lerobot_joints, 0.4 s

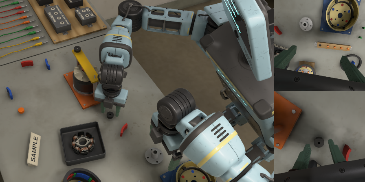R joints 120 40 -91 101 87 -88 8, 527 -188 38, 0 -1 -100, -80 60 0, 44. L joints 141 30 -86 100 -72 99 -108, 486 112 217, 1 -1 -100, 0 100 -1, 110. Torso joints 318. Base. Camera 810 479 1029, -32 -56 -76, -91 40 9
{"right_j1.pos": 120.1, "right_j2.pos": 39.7, "right_j3.pos": -90.6, "right_j4.pos": 101.0, "right_j5.pos": 87.2, "right_j6.pos": -88.4, "right_j7.pos": 8.2, "right_grip.pos": 40, "left_j1.pos": 140.9, "left_j2.pos": 29.9, "left_j3.pos": -86.4, "left_j4.pos": 100.4, "left_j5.pos": -72.5, "left_j6.pos": 98.9, "left_j7.pos": -107.6, "left_grip.pos": 100, "t1.pos": 318.2, "forward.pos": 0.0, "left.pos": 0.0, "turn_left.pos": 0.0}

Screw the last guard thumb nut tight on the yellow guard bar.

{"right_j1.pos": 119.0, "right_j2.pos": 39.8, "right_j3.pos": -91.0, "right_j4.pos": 101.0, "right_j5.pos": 86.1, "right_j6.pos": -87.4, "right_j7.pos": 8.3, "right_grip.pos": 40, "left_j1.pos": 140.9, "left_j2.pos": 29.9, "left_j3.pos": -86.4, "left_j4.pos": 100.4, "left_j5.pos": -72.5, "left_j6.pos": 98.9, "left_j7.pos": -107.6, "left_grip.pos": 100, "t1.pos": 318.2, "forward.pos": 0.0, "left.pos": 0.0, "turn_left.pos": 0.0}
